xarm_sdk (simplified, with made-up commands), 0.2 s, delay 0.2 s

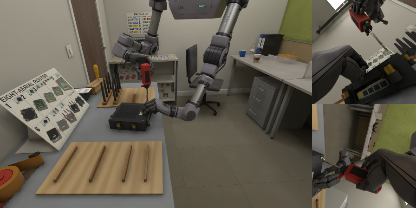R 347 -120 1098, 50 74 -45, -84 54 -6, 36, tips 14 14 124, 22 65 125, 5 64 125, -12 64 122, -31 62 110. L 437 -81 931, 53 -76 -37, -21 31 -93, 0, tips 16 -50 115, 21 -57 127, 5 -50 125, -11 -51 122, -29 -52 109. Base. Camera 1012 408 1366, -72 -51 -47, -57 82 -3
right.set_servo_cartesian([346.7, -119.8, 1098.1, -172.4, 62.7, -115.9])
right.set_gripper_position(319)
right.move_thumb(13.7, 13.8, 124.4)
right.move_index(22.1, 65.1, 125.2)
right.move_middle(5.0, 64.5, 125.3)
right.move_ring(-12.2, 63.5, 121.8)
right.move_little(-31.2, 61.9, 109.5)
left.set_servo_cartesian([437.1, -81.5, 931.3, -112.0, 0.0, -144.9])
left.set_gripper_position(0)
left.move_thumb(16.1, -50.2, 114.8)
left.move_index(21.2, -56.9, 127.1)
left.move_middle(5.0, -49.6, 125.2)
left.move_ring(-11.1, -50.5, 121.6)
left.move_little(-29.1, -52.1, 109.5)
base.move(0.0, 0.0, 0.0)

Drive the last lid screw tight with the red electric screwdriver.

right.set_servo_cartesian([386.5, -199.9, 1108.4, -171.7, 62.6, -120.7])
right.set_gripper_position(186)
right.move_thumb(16.1, 53.8, 112.4)
right.move_index(20.1, 45.5, 117.6)
right.move_middle(5.0, 53.3, 121.3)
right.move_ring(-12.2, 58.9, 120.4)
right.move_little(-31.2, 60.8, 109.0)
left.set_servo_cartesian([433.6, -81.2, 929.6, -111.8, 0.0, -144.8])
left.move_thumb(13.3, -37.2, 119.5)
left.move_index(21.3, -55.1, 126.4)
left.move_middle(5.0, -49.6, 124.2)
left.move_ring(-11.6, -51.2, 121.6)
left.move_little(-29.1, -51.9, 109.5)
base.move(0.1, -0.1, 0.0)
